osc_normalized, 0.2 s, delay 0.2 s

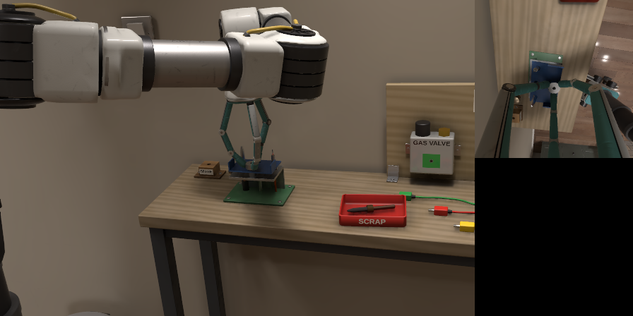R 584 -167 93, 0 0 -100, -99 16 0, 19, tips 0 -16 199, 14 8 199, -14 7 199. Base. Camera -429 -867 597, 75 55 -37, 55 -83 -10

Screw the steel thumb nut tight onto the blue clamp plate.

[-0.002, 0.006, 0.000, 0.001, 0.014, -0.280, 0.95, 0.000, 0.002, -0.007, -0.007, 0.000, -0.007, 0.008, -0.005, -0.006, 0.000, 0.000, 0.000]
